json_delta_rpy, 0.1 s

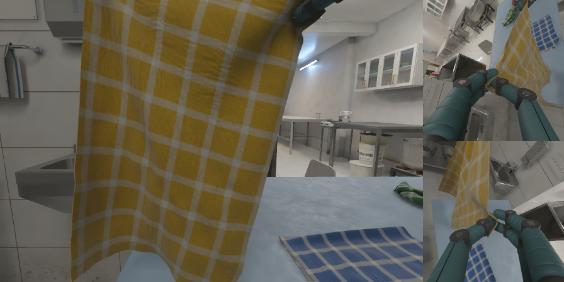R 477 -116 1227, 61 59 -53, 76 -27 59, 0, tips 0 -3 146, 12 8 148, -12 5 147. L 492 136 1308, 60 -62 -50, -68 -8 -73, 0, tips 0 0 144, 12 -1 147, -12 -4 147. Base. Head 0 9. Camera 201 0 1106, 99 0 -15, 0 -100 0

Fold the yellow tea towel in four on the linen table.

{"right": {"position": {"x": -0.9, "y": -1.9, "z": 7.2}, "rotation": {"roll": -2.5, "pitch": -0.8, "yaw": -0.8}}, "left": {"position": {"x": -1.7, "y": 2.0, "z": -2.4}, "rotation": {"roll": 0.0, "pitch": 0.1, "yaw": 1.3}}}
